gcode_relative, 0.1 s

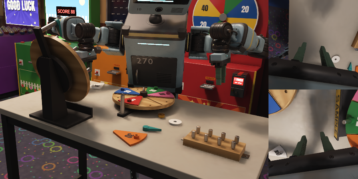R 481 -273 980, 1 0 -100, 96 -28 1, 41. L 490 333 1005, 5 10 -99, 91 -42 0, 40. Base. Camera 1702 178 1304, -94 -17 -29, -19 98 3

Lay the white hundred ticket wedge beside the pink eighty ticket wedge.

T1 G91 G1 X-4.5 Y-21.8 Z3.9
T2 G91 G1 X0.4 Y0.0 Z-0.5
